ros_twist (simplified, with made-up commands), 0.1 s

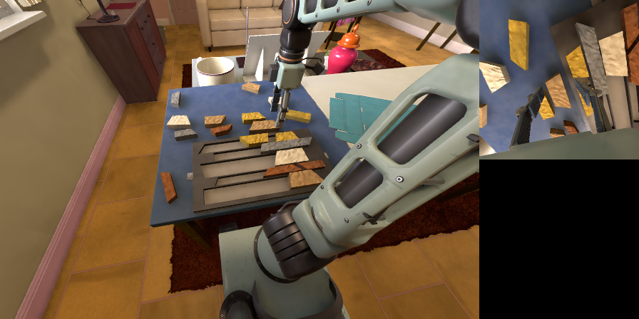R 429 -92 884, 0 1 -100, -99 11 0, 76. Base. Camera -8 122 1252, 58 -10 -81, -18 -98 0

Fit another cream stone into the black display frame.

twist: {linear: {x: 0.243, y: -0.083, z: 0.007}, angular: {x: 0.00, y: -0.04, z: -0.12}}
gripper: {position: 0.076}
cmd_vel: {linear: {x: 0.000, y: 0.000}, angular: {z: 0.00}}
